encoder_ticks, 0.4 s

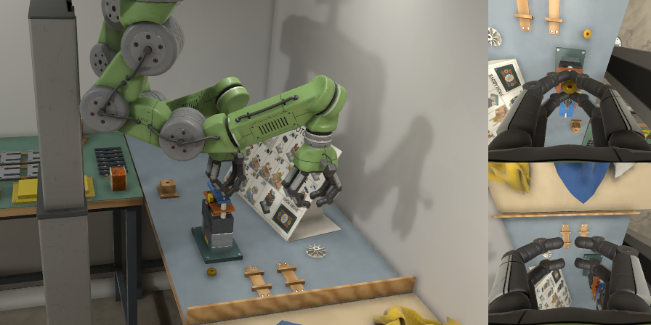R joints 20 -35 94 58 109 160 -92, 415 -319 1074, 0 0 -100, -100 -1 0, 14, tips 18 -15 131, 18 15 131, -18 15 131, -18 -15 130. L joints -54 -23 58 83 104 165 164, 284 -83 1002, 0 1 -100, -100 -9 0, 0, tips 19 5 146, 18 -6 146, -18 -5 146, -18 5 146. Torso joints 827. Base. Camera -103 -1388 1703, 29 86 -42, 96 -29 7
2276,1653,3117,2706,3289,3874,1005,14,18,-15,131,18,15,131,-18,15,131,-18,-15,130,1430,1783,2713,2993,3236,3925,3912,0,19,5,146,18,-6,146,-18,-5,146,-18,5,146,827,0,0,2048

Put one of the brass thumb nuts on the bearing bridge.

2275,1653,3117,2706,3289,3874,1006,14,18,-15,131,18,15,131,-18,15,131,-18,-15,130,1433,1812,2642,3028,3260,3902,3942,0,19,-8,139,18,12,137,-18,15,136,-18,-15,136,827,0,0,2048
